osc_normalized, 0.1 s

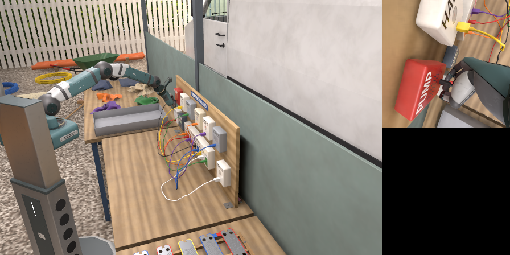R 826 -269 276, 91 9 -41, -33 -45 -83, 1, tips 15 35 105, 18 58 109, 6 45 63. Base. Camera -909 -1315 964, 81 43 -40, 45 -89 -4

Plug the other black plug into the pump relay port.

[0.002, 0.007, -0.001, 0.000, 0.000, 0.000, 1.00, 0.000, 0.000, 0.000, 0.000, 0.000, 0.000, 0.000, 0.000, 0.000, 0.000, 0.000, 0.000]
